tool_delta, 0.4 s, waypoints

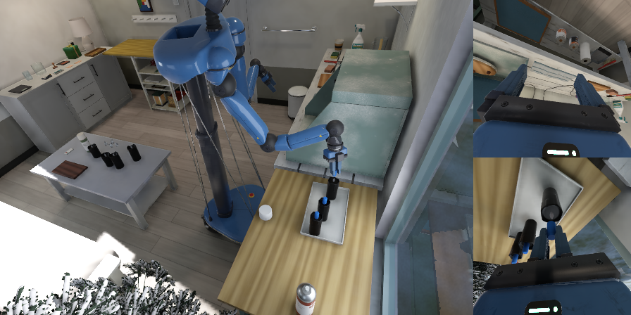R 363 937 896, 7 97 -23, 96 0 27, 17. L 168 943 1819, 56 82 -6, 11 0 99, 94. Base. Camera 1993, -8 66 75, 99 12 0

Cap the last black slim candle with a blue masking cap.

R500500500500500500492 L500500500 B500500500
